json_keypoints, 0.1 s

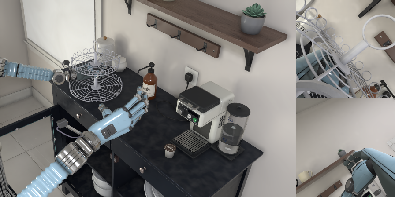R 568 -10 876, -12 99 -8, 89 14 43, 108, tips 16 23 126, 25 155 127, 7 155 127, -11 156 122, -28 156 103. L 440 635 596, 91 -41 0, -41 -91 0, 11, tips 16 -36 127, 20 -64 101, 6 -63 70, -9 -59 62, -21 -57 58. Camera 636 -899 1498, 1 82 -57, 100 3 7
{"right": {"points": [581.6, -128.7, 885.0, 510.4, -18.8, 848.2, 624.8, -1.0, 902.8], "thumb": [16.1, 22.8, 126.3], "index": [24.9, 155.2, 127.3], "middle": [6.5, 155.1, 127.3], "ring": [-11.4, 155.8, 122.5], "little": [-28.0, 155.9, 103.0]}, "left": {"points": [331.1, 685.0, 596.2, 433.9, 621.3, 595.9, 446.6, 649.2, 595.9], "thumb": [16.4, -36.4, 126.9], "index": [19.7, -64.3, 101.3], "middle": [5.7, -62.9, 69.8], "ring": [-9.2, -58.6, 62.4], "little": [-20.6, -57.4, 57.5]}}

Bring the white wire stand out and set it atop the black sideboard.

{"right": {"points": [581.6, -128.5, 884.9, 510.4, -18.6, 848.2, 624.8, -0.8, 902.8]}, "left": {"points": [330.3, 685.2, 589.9, 435.5, 626.5, 589.6, 443.8, 644.7, 589.6], "thumb": [16.3, -40.4, 127.2], "index": [19.0, -57.9, 94.3], "middle": [5.8, -62.9, 69.1], "ring": [-9.5, -58.1, 63.0], "little": [-19.5, -59.3, 53.8]}}
